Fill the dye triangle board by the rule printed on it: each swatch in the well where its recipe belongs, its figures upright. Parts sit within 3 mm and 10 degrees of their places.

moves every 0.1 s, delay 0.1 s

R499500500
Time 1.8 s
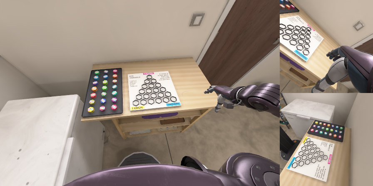C555 R584607312500600500492500600081t513490603i518589604m503590605r489590602l476588586e616545232

B501500503
B504501512
R498500501 B509502524
B513504536
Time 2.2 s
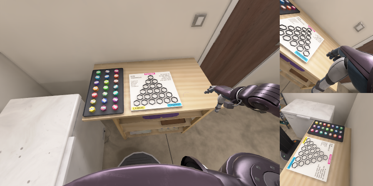C555 R584607313500600500492500600081t513490603i518589604m503590605r489590602l476588586e616545233

B517505547
B521506557
B524507566
B526508572
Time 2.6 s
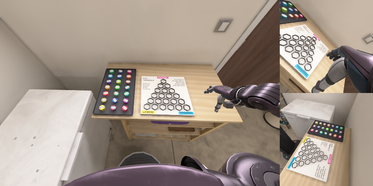C555 R584607313500600500492500600081t513490603i518589604m503590605r489590602l476588586e616545232

B528509577
B529509580
B528509579
B528509578
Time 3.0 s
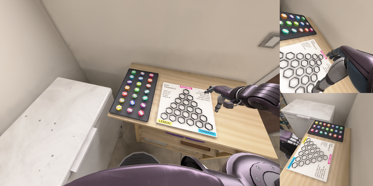C555 R584607312500600500492500600081t513490603i518589604m503590605r489590602l476588586e616545231

B527509577
B525508571
B523507563
B520506554
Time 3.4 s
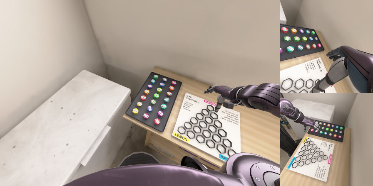C555 R584607312500600500492500600081t513490603i518589604m503590605r489590602l476588586e617545232

B516505545
B512503534
B508502522
hold
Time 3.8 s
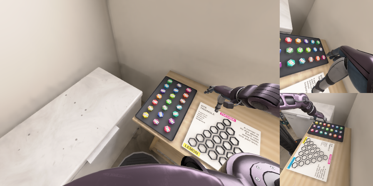C555 R584607312500600500492500600081t513490603i518589604m503590605r489590602l476588586e617545231

hold
hold
R499501499 B500500500
R498505501e500505500
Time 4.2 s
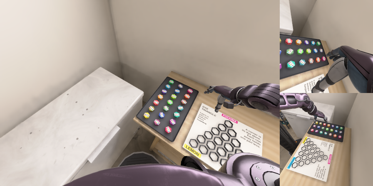C555 R584607313500600500492500600081t513490603i518589604m503590605r489590602l476588586e616545232

R498512501e500512499
R498519501e500519500
R499525500e500522501
R499527500e500522501
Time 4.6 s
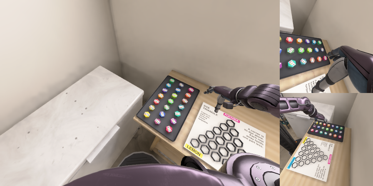C555 R584608312500600500492500600081t513490603i518589604m503590605r489590602l476588586e617545232

R499526500e500523501
R499521500e500520499
R499519501e500520500
R499519500e500519499
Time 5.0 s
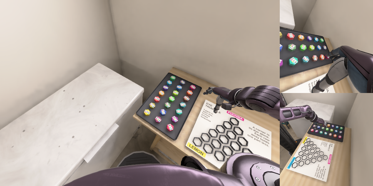C555 R584609312500600500492500600081t513490603i518589604m503590605r489590602l476588586e617545233

R499519500e499520499
R499521500e500522499
R498521500e500523499
R498522501e500523500
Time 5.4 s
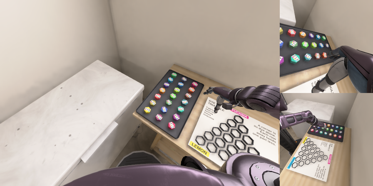C555 R584609312500600500492500600081t513490603i518589604m503590605r489590602l476588586e617544232

R499524500e500523500
R499521500e500521499
R499519500e500520499
R499519500e499519499
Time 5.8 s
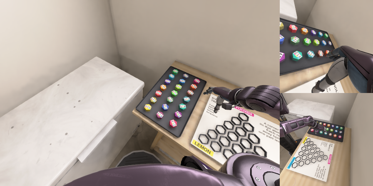C555 R584609312500600500492500600081t513490603i518589604m503590605r489590602l476588586e617545232

R499516500e499522499
R499509500e499515499
hold
hold
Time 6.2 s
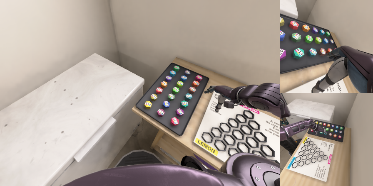C555 R584606312500600500492500600081t513490603i518589604m503590605r489590602l476588586e616545232

hold
hold
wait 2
Ri501500500r500491501l500498501
Rm501500500r500464495l502480506
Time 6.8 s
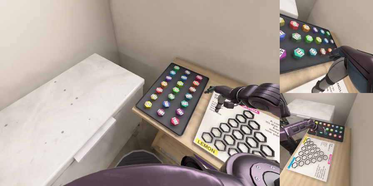C555 R584607312500600500492500600081t513490603i518589604m503590605r489588602l476587586e617545232

Ri502500500m502500500r502446473l505455497
Rr502456456l506448473
Rl504467460
hold
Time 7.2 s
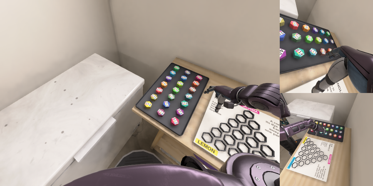C555 R584607312500600500492500600081t513490603i520589604m505590605r491533564l482532565e617545232

Rl500500488
Rr500500498l501500498
R499501502r500500498l500500498
R499502507
R498506515499499501500r500500498
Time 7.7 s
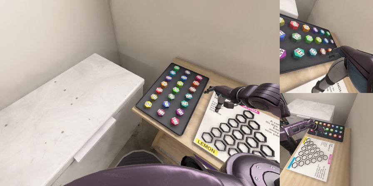C555 R584607313500600500492500600081t513489603i520589604m505590605r491533558l482532552e617545232

R498510526498497503500
R495513537498496503500
R492514547498495503500r500501499
R487514555498494503500
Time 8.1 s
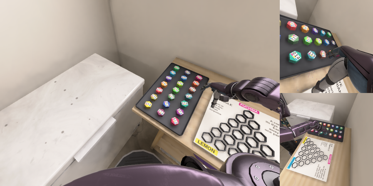C555 R583611324496600497488502599081t513489603i520589604m505590605r491533557l482533550e617551247

R482513561498493503500
R477509565499492501500e482514564
R472504565500491500500e475503565
R468496566502491498500e469497564
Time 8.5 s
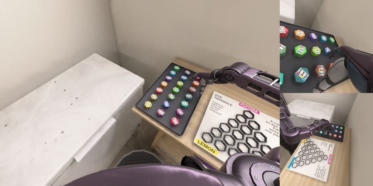C555 R575616347493600494478505597081t513489603i520589604m505590605r491533556l482533550e610557271

R466492560503491498500e466496557
R466487556504492497500e463493552
R468483549504493496500e464490543
R472483538504494496500e468490535
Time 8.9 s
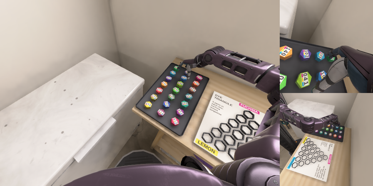C555 R565614368496600495467503594081t513489603i520589604m505590605r491533556l482533550e599556288

R477484529504496497500e474491525
R485487519503497498500e483493514
R492492509502499499500
R497497502
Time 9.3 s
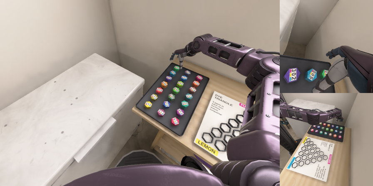C555 R556608381500600499461501592081t513489603i520589604m505590605r491533556l482533550e588552299

R499498499501500500500
R499499499
hold
Rt500505501i500493501m500494500
